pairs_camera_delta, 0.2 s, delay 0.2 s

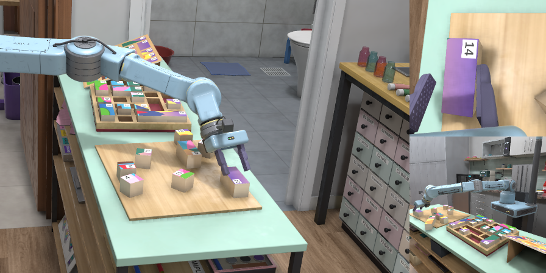R 54 80 1640, 30 93 -21, -83 15 -54, 51. Base. Camera 763, 10 -92 -39

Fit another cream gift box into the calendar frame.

position x=-1 y=+16 z=+7 | base forward=+0 left=+0 turn_left=+0.0
